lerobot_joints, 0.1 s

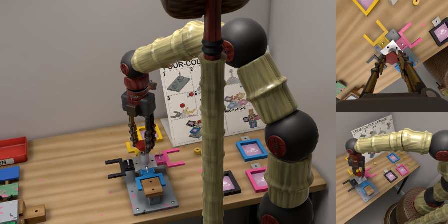R joints -38 2 27 92 0 59 -109, 451 326 146, 1 0 -100, -54 -84 -1, 39. Torso joints 121. Camera -799 341 1059, 84 -7 -54, -11 -99 -5
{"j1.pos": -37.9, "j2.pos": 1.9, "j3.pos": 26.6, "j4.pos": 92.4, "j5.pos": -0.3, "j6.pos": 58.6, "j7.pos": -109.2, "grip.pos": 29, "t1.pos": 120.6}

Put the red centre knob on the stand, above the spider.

{"j1.pos": -37.9, "j2.pos": 2.0, "j3.pos": 26.8, "j4.pos": 92.4, "j5.pos": -0.4, "j6.pos": 58.2, "j7.pos": -109.2, "grip.pos": 23, "t1.pos": 120.4}
